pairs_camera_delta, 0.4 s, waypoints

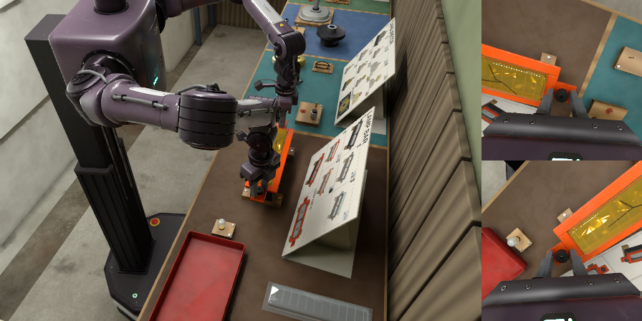R 53 82 1093, 0 70 72, 75 -47 46, 32. L 142 -141 1309, -1 69 72, 7 -72 69, 32. Base. Camera 950, 0 -70 -72

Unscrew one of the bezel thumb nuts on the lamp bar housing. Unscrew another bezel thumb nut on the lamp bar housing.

R: position x=+0 y=+1 z=+0 rotation rx=+0.0 ry=+35.8 rz=+36.8 | L: position x=+1 y=+1 z=+0 rotation rx=-0.5 ry=+35.6 rz=+37.0 | base forward=+0 left=+0 turn_left=+0.0
